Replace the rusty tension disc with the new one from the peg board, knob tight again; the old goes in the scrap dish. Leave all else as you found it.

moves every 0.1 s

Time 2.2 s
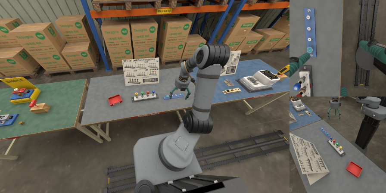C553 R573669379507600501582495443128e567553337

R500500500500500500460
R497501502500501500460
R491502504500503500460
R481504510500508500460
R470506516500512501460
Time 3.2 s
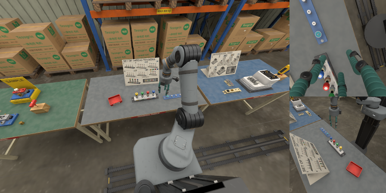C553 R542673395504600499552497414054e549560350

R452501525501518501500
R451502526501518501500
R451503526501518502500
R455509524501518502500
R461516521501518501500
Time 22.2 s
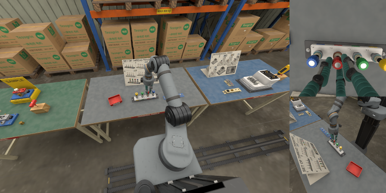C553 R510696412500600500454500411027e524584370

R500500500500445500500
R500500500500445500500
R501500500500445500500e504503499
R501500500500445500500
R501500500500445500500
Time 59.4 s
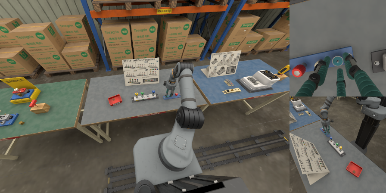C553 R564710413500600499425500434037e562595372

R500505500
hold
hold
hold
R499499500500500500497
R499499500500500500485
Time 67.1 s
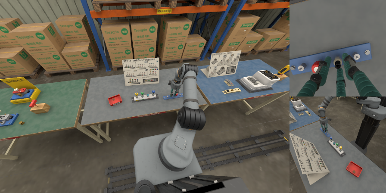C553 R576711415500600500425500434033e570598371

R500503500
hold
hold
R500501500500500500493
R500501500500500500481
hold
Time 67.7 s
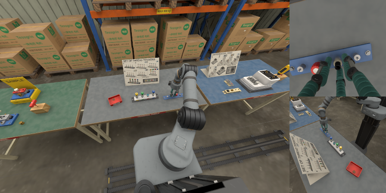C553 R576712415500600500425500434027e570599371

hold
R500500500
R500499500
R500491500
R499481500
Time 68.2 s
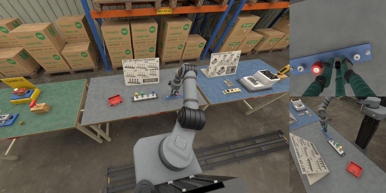C553 R576710415500600500425500434019e570598371

R493471499
R485466499
R470468499
R458475499
R450483498
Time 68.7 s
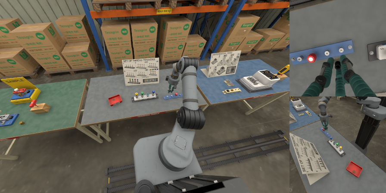C553 R565694415500600501425500434019e562584368

R447488498
R447492498
R447493498
R448494498
R447494498
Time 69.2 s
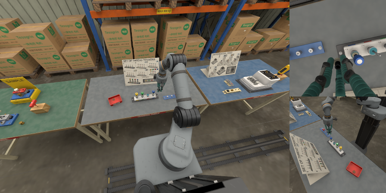C553 R536689413500600500425500434019e543580367

R447495498e468501497
R450497498e470504498
R460502498
R470506499
R482510500
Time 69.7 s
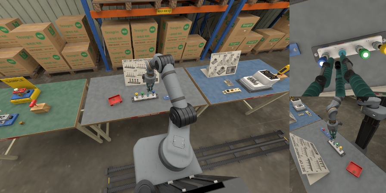C553 R512689412500600500425500434019e528582367

R491510500
R497508500
R499506500
hold
hold
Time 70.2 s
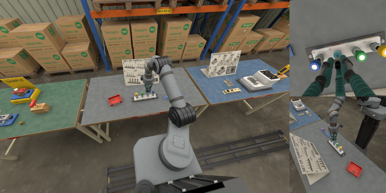C553 R509693412500600500425500434019e526584368

hold
R501502500
R501503500
R501505500
R500507499
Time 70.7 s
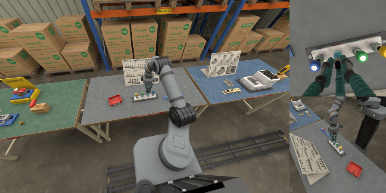C553 R510694412500600500425500434019e526585368

R500512499
R500517500
R501519500
R501518500
R500512500
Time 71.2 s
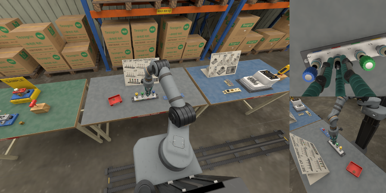C553 R510703412500600500425500434019e526591370

R500506500
hold
hold
R500501500500500500514
hold
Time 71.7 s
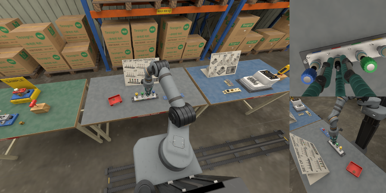C553 R510704412500600500425500434021e525592371

hold
R500500500
hold
hold
R500498500
R500492500
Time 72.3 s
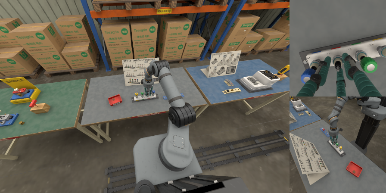C553 R510704412500600500425500434034e525591371

R500484500
R500474500
R502467500500500500506
R510469500
R521476501
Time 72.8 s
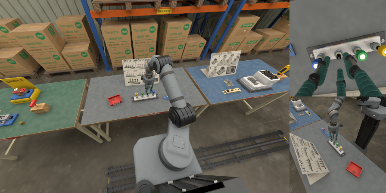C553 R511690412500600501425500434039e528582367

R537488503
R549499503
R555504504
R555506503
R556507503
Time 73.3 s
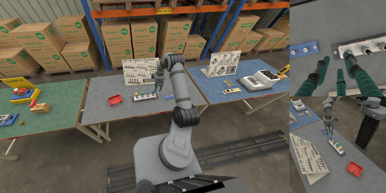C553 R537689414500600500425500434040e544580367

R555507503
R556507504
R556507504
R555507504
R554509503500500499500
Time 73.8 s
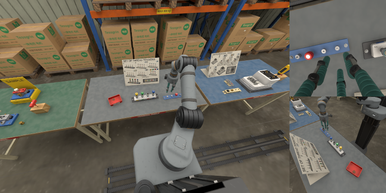C553 R567693416499600500425500434040e563585368

R553515503
R548521503
R535527503
R519530502
R506525501
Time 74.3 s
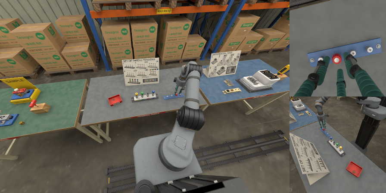C553 R588705417499600499425499434040e576599370

R501517501
R500511501
R500507501
hold
hold
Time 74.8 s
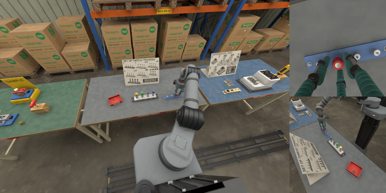C553 R589711418500600500425500434040e576603371

R500500500
hold
R500500500500500500494
hold
R500500499500500500483
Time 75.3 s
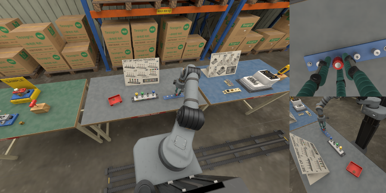C553 R589711418500600500425500434032e577603371

R500500499
hold
hold
R500498500
R500490500500500500494
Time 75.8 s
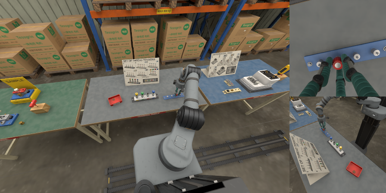C553 R589710417500600500425500434026e577603371

R499481500
R493472499
R484467499e492475493
R470469498e484474493
R458475497e474474497
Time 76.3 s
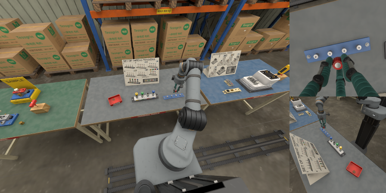C553 R579694417500600501425501434026e572590368

R450483497e470480499
R446490497e468486500
R447493496
R447495497
R447495497
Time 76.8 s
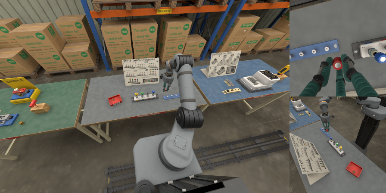C553 R551690415501600500425501434026e555582367

R446495497
R447496496
R447496497
R447495497
R449497497
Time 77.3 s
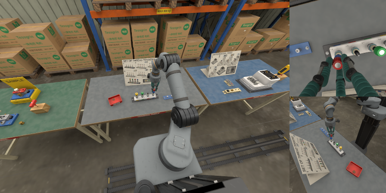C553 R522687413501600500425500434026e536579367

R459502497
R470507498
R482509499
R491509500
R497508500
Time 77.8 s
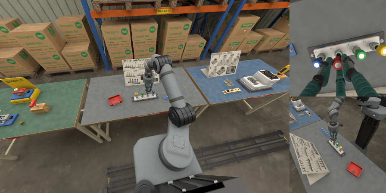C553 R510691412500600500425500434026e526582367

R499506500500500501500
hold
R500501500
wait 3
R500501501
R500503501
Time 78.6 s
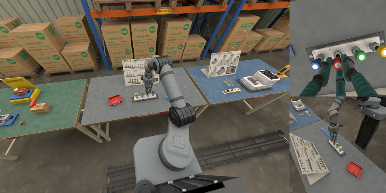C553 R510692412500600500425500434026e526584368

R500505500
R500506500
R500506500
R500505500
R500503500
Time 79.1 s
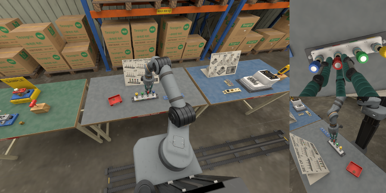C553 R510695412500600500425500434026e526585369

hold
hold
R500500500500521500500
R500500500500542500500
R500500500500549500500
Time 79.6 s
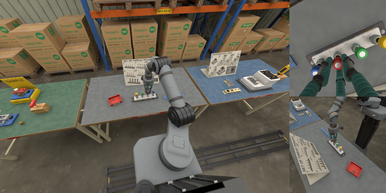C553 R510695412500600500412500452026e526585369

R500500500500549500500
R500500500500550500500
R500500500500550500500
R500500501500550500500e500500500
R500500501500550500500
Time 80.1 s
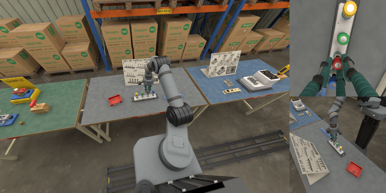C553 R510695412500600500414500551026e525584369

R500500501501550500500
R501500501501550500500
R501500501500550500500
R501500501500550500500
R501500500500550500500
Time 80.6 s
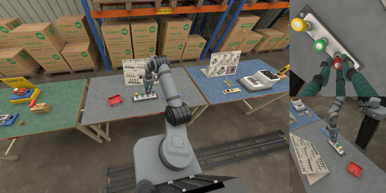C553 R510695412500600500491500600026e524584370

R501500500500550500500
R501500500500550500500e500500500
R501500500500550499500
R501500500500550500500
R501500500500547500500
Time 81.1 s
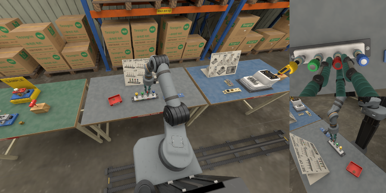C553 R510695412499600500575500566026e523583370

R501500500500529499500
R501500500500510499500
hold
hold
R501500500500500500510
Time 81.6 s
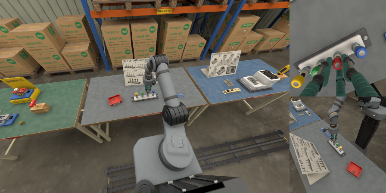C553 R510695412500600500590500544026e522582370

R501500500500496500509
R501500500500478499500
R499500500500458499500
R498500499500449500500
R499500499500447500500
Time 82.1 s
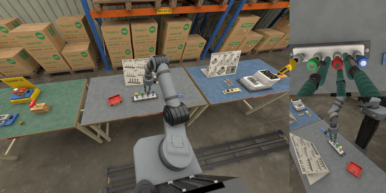C553 R510695412500600500563500577035e523583370

R501500500500447500500
R500500500500447500500
R500500500500448500500
R500500500500447500500
R500500500499447500500
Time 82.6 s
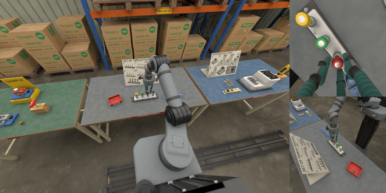C553 R510695412500600500460500592035e524583369

R500500501500448500500
R500500500500448500500e505504498
R500500500500447500500
R501500500500446500500
R500501500499447500500
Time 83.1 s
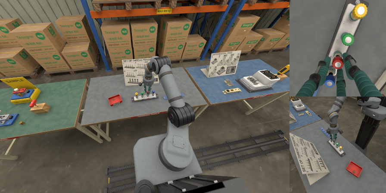C553 R510695412500600500401500516036e525585369

R499500500499447500500
R500500500500447500500
R500500500500448500500
R500500500500447500500
R500500500500447500500
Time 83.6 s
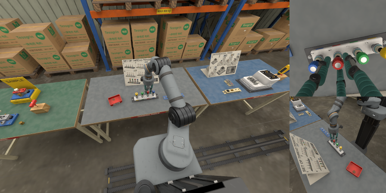C553 R510695412500600500433500426035e526586369

R500500500500447500500
R500500500500447500500
R500500500500447500500
R500500500500447499500
R500500500500447499500
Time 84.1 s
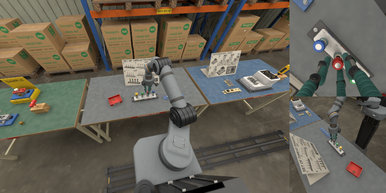C553 R510696412500600500526500404035e526586368

R500500500499447500500
R500500500499447500500
R500500500500448500500
R500500500500451500486
R500500500500470500500
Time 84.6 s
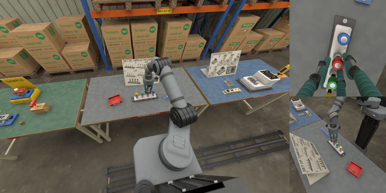C553 R510695412500600500592500460035e527587368

R500500500500493500500
R500500500500521500500e502503499
R501500500500542500500
R501500500500551500500
R501500500500553500494
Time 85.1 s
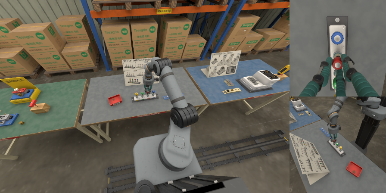C553 R509695412500600500573500432027e527587368

R501500500500554500500
R501500500500553500500
R501500500500553500500
R501500500500553500500
R501500500500553500500
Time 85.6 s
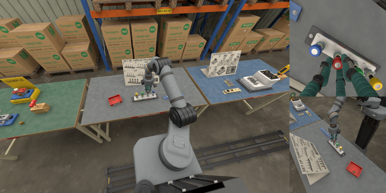C553 R510695412500600500482500402026e526586368

R501500500500553500500
R501500500500553500500
R501500500500553500500
R500500500500552500500
R500500500500553500500e501501499
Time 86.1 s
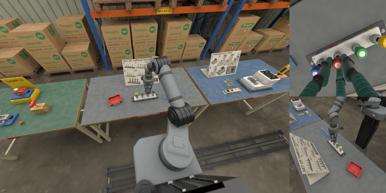C553 R510695412500600500408500462026e525585369

R500500500500553500500
R500500500500553500500
R500500500500553500500
R500500500501553500500
R500500500501553500500
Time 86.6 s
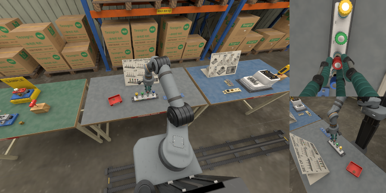C553 R510696412500600500418500558026e525585369

R500500500500553500500
R500500500500552500500
R500500500501553500500
R500500500501553500500
R500500500501553500500
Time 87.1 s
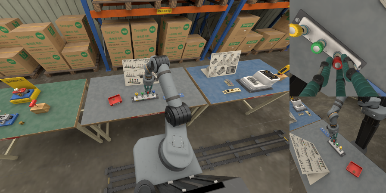C553 R510696412500600500504500600026e524584370

R500500500500553500500
R500500500500553500500
R500500500501553500500
R501500500501549500500e501500500
R501500500500531500500
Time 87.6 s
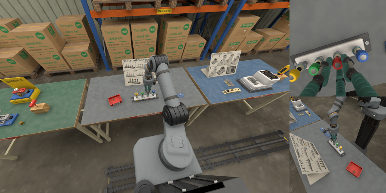C553 R510696412500600500585500552026e523583370

hold
hold
hold
R501500500500500500510
R501500500500496500509
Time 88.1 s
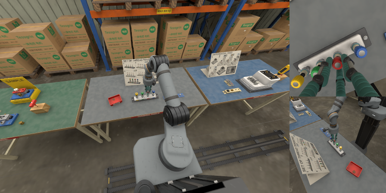C553 R510696412500600500590500544028e523583370

R500500501500478500500
R499500501500458500500
R499500500500449500500
R500500500500447500500
R500500500500447500500
